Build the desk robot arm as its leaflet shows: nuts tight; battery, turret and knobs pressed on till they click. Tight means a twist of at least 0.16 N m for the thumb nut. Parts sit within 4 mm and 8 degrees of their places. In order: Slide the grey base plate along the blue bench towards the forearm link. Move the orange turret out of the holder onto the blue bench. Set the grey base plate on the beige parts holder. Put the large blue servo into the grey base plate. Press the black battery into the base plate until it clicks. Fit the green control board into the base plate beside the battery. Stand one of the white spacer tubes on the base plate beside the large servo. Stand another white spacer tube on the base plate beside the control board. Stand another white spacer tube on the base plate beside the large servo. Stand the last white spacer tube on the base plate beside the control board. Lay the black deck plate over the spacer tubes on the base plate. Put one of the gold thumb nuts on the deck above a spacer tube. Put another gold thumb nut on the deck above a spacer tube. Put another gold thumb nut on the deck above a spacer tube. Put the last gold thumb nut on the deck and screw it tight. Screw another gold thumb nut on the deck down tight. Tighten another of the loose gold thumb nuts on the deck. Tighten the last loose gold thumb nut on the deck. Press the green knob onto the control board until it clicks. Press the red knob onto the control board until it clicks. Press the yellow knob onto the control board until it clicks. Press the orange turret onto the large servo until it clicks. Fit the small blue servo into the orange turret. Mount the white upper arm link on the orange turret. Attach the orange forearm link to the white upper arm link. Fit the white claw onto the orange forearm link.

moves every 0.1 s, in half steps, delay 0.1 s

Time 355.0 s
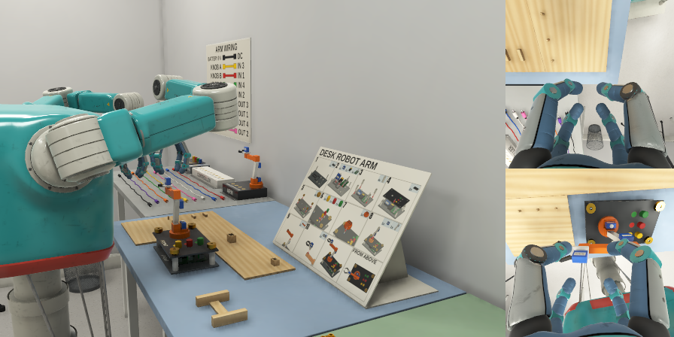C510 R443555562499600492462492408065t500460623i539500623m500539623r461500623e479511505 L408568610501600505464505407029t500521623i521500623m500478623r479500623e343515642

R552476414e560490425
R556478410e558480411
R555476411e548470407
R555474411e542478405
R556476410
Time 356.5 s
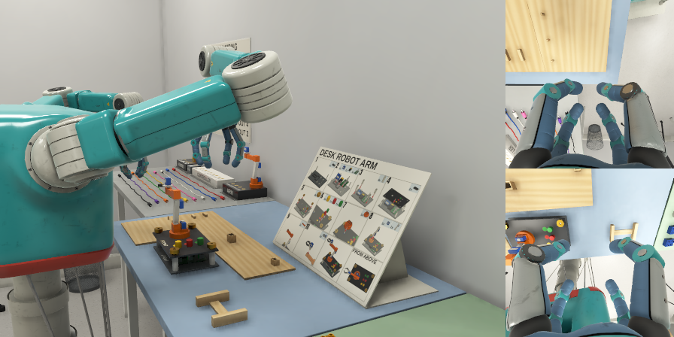C510 R479541507499600492461492408069t500459623i541500623m500541623r458500623e500499443 L408568610501600505465505407029t500521623i521500623m500478623r479500623e343515642

hold
hold
hold
hold
hold
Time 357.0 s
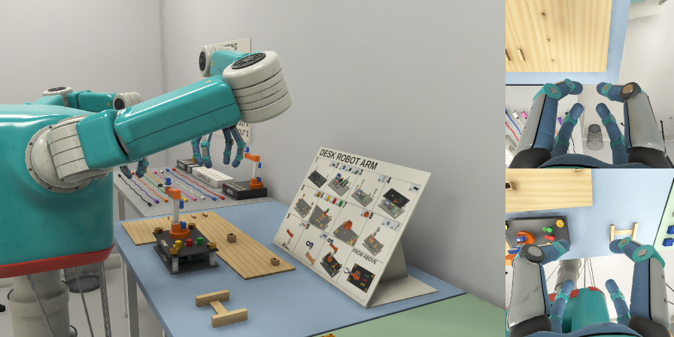C510 R479541507499600492461492408069t500459623i541500623m500541623r458500623e500499443 L408568610501600505465505407029t500521623i521500623m500478623r479500623e343515642

hold
hold
hold
hold
hold
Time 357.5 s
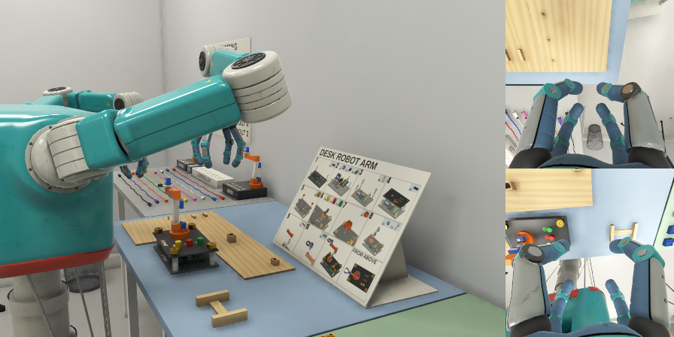C510 R479541507499600492461492408069t500459623i541500623m500541623r458500623e500499443 L408568610501600505464505407029t500521623i521500623m500478623r479500623e343515642

done
